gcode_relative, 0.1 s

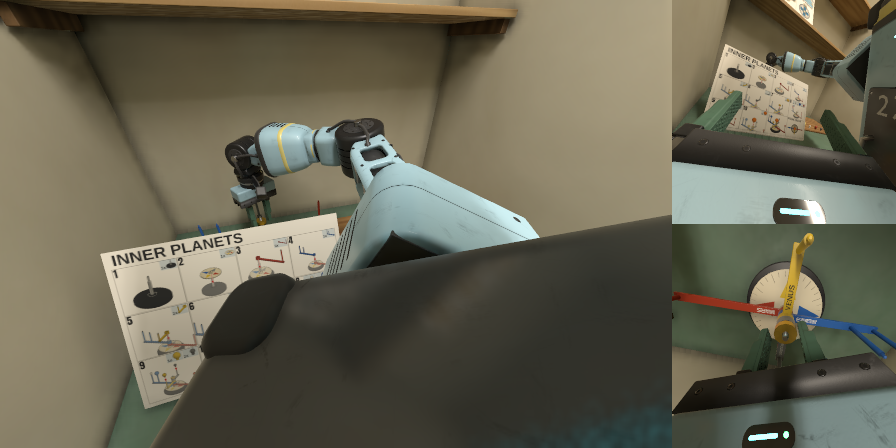R 450 -634 124, -2 -1 -100, 57 82 -2, 38. L 290 -2 181, 15 -94 29, -98 -10 18, 110. Base. Head -80 37. Camera 119 -86 551, 14 -79 -60, -98 -18 0

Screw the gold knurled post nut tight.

T1 G91 G1 X0.0 Y0.0 Z0.0 A0.0 B0.0 C-0.2 S0.0
M100 (base) 0.1 0.1 0.0
